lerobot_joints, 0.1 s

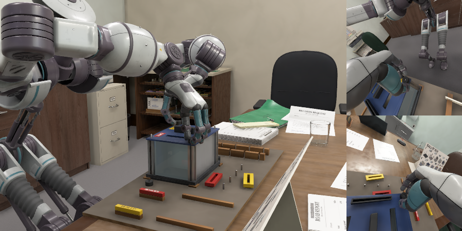R joints 149 38 -109 117 69 -91 111, 726 -112 913, -1 -1 -100, 84 -54 0, 28, tips 21 33 153, 34 82 155, 9 82 155. L joints 134 45 -93 110 131 -79 -73, 590 77 914, 0 0 -100, 70 72 1, 26, tips 22 -35 153, 34 -81 154, 9 -81 155. Torso joints 275. Base. Camera 1177 -1154 1223, -43 88 -21, 90 44 -1
{"right_j1.pos": 148.7, "right_j2.pos": 37.7, "right_j3.pos": -109.1, "right_j4.pos": 117.4, "right_j5.pos": 68.9, "right_j6.pos": -90.9, "right_j7.pos": 111.3, "right_grip.pos": 24, "right_thumb_x.pos": 21.1, "right_thumb_y.pos": 33.3, "right_thumb_z.pos": 153.1, "right_index_x.pos": 34.2, "right_index_y.pos": 82.3, "right_index_z.pos": 154.5, "right_middle_x.pos": 8.7, "right_middle_y.pos": 81.5, "right_middle_z.pos": 154.6, "left_j1.pos": 133.9, "left_j2.pos": 45.2, "left_j3.pos": -92.6, "left_j4.pos": 109.6, "left_j5.pos": 130.6, "left_j6.pos": -78.8, "left_j7.pos": -73.1, "left_grip.pos": 22, "left_thumb_x.pos": 21.8, "left_thumb_y.pos": -34.5, "left_thumb_z.pos": 153.0, "left_index_x.pos": 34.0, "left_index_y.pos": -80.6, "left_index_z.pos": 154.4, "left_middle_x.pos": 9.1, "left_middle_y.pos": -81.4, "left_middle_z.pos": 154.5, "t1.pos": 274.8, "forward.pos": 0.0, "left.pos": 0.0, "turn_left.pos": 0.0}

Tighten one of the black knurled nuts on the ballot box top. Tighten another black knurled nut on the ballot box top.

{"right_j1.pos": 148.6, "right_j2.pos": 45.1, "right_j3.pos": -108.8, "right_j4.pos": 120.5, "right_j5.pos": 65.0, "right_j6.pos": -74.5, "right_j7.pos": 85.8, "right_grip.pos": 23, "right_thumb_x.pos": 21.5, "right_thumb_y.pos": 34.4, "right_thumb_z.pos": 153.7, "right_index_x.pos": 34.2, "right_index_y.pos": 81.7, "right_index_z.pos": 153.9, "right_middle_x.pos": 8.7, "right_middle_y.pos": 81.1, "right_middle_z.pos": 154.7, "left_j1.pos": 136.9, "left_j2.pos": 51.7, "left_j3.pos": -95.6, "left_j4.pos": 116.4, "left_j5.pos": 124.1, "left_j6.pos": -63.1, "left_j7.pos": -49.5, "left_grip.pos": 22, "left_thumb_x.pos": 22.1, "left_thumb_y.pos": -34.9, "left_thumb_z.pos": 153.1, "left_index_x.pos": 34.0, "left_index_y.pos": -80.7, "left_index_z.pos": 154.4, "left_middle_x.pos": 9.1, "left_middle_y.pos": -81.4, "left_middle_z.pos": 154.5, "t1.pos": 274.1, "forward.pos": -0.2, "left.pos": 0.1, "turn_left.pos": 0.0}
